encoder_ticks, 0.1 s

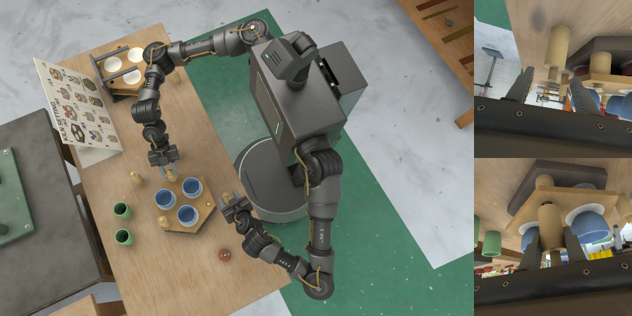R joints 73 22 -77 95 -61 -4 71, 539 7 136, 6 61 -79, -100 9 0, 33. L joints 26 58 -45 132 -52 -8 57, 358 163 89, 13 -76 -64, 99 16 0, 58. Torso joints 751. Base. Camera 420 487 1495, -11 -31 -94, -93 37 -2
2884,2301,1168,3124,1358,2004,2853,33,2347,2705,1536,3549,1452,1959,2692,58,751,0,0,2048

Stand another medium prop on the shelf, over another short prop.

2871,2300,1163,3112,1369,2002,2834,23,2326,2667,1517,3507,1460,1933,2648,58,751,0,0,2048
